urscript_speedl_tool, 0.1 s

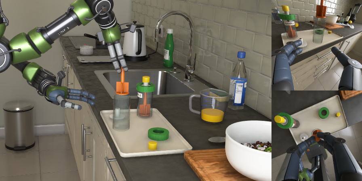R -35 282 1266, 32 95 -6, -6 -4 -100, 2, tips 0 -11 145, 12 9 147, -12 8 147. L -165 431 1325, 91 17 -37, -38 0 -93, 80, tips 0 49 145, 12 -48 147, -12 -48 147. Camera 501, 1 27 96, 100 -4 0

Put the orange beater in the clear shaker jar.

speedl(in_tool([0.002, 0.005, 0.020, 0.10, -0.06, 0.03]), a=5) # right
rq_move(255) # right
set_thumb([0.000, 0.000, 0.000]) # right
set_index([0.000, 0.000, 0.000]) # right
set_middle([0.000, 0.000, 0.000]) # right
speedl(in_tool([0.000, 0.000, 0.000, 0.00, 0.00, 0.00]), a=5) # left
rq_move(94) # left
set_thumb([0.000, 0.000, 0.000]) # left
set_index([0.000, 0.000, 0.000]) # left
set_middle([0.000, 0.000, 0.000]) # left
